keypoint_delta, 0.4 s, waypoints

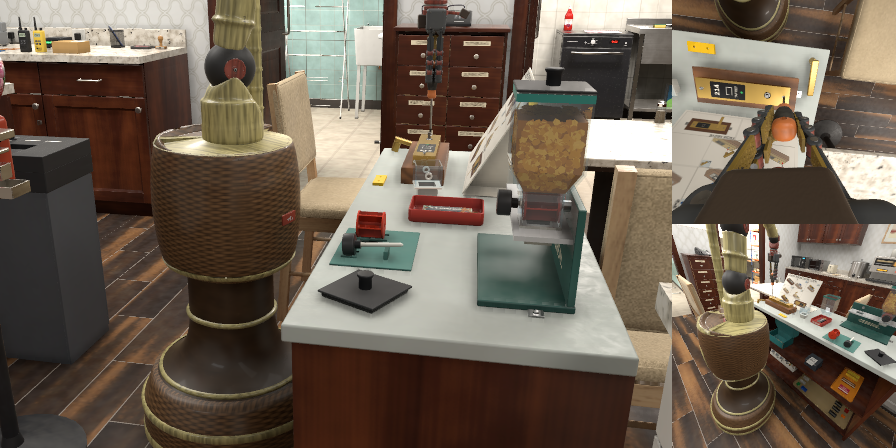R 274 235 1959, 1 100 0, 4 0 100, 31. Base. Camera 1241, 0 33 94, 100 0 0

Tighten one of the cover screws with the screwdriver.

R499506501496500530500500468 B500500500
